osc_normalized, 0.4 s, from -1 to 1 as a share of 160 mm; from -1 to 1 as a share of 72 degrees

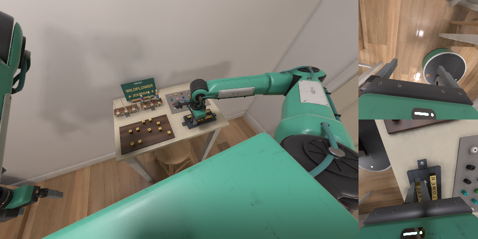R 437 -264 34, 0 -1 -100, 100 -7 0, 13. L 344 420 33, 0 0 -100, 0 -100 0, 110. Base. Head -24 53. Camera 122 -32 560, 54 -25 -80, -41 -91 0

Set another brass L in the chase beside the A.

[0.000, 0.000, 0.000, 0.000, 0.000, 0.000, 0.49, 0.000, 0.000, 0.000, 0.000, 0.000, 0.000, -1.00, 0.000, 0.000, 0.000, 0.000, 0.000]
